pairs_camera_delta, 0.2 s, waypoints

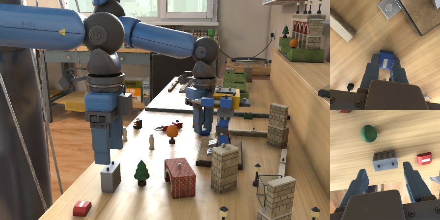R -110 79 635, 0 96 28, -19 28 -94, 62. L 110 53 940, 0 96 29, -88 14 -46, 22. Base. Camera 1138, 0 -96 -29

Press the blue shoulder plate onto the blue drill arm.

R: position x=+0 y=+5 z=+1 rotation rx=+0.0 ry=+0.1 rz=+0.0 | L: position x=+0 y=+0 z=+0 rotation rx=+0.0 ry=+0.0 rz=-0.1 grip=-22 | base forward=+0 left=+0 turn_left=+0.0
